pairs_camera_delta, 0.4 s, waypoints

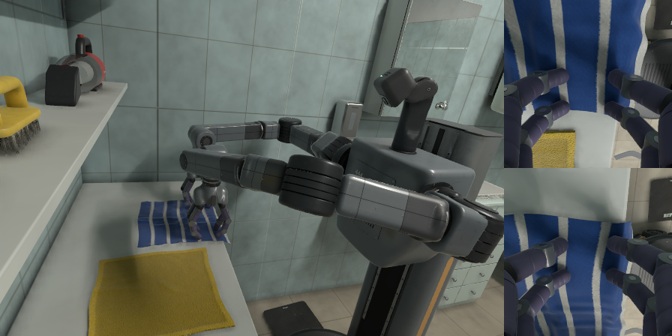R -213 138 1181, -11 93 35, 95 0 32, 45, tips 22 -32 176, 22 32 176, -22 32 176, -22 -33 176. L -151 215 999, -12 93 35, 94 0 33, 45, tips 22 32 176, 22 -32 176, -22 -33 176, -22 31 176. Camera 1445, 11 -93 -35

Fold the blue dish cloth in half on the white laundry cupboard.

R: position x=+8 y=-23 z=-3 rotation rx=-3.1 ry=-4.1 rz=+9.1 grip=+1 index index_x=+0 index_y=+1 index_z=+0 middle middle_x=+0 middle_y=+1 middle_z=+0 ring ring_x=+0 ring_y=+0 ring_z=+0 | L: position x=-5 y=-23 z=-10 rotation rx=+0.1 ry=+0.0 rz=-0.1 thumb thumb_x=+0 thumb_y=+0 thumb_z=+0 index index_x=+0 index_y=-1 index_z=+0 middle middle_x=+0 middle_y=+1 middle_z=+0 ring ring_x=+0 ring_y=+2 ring_z=+0
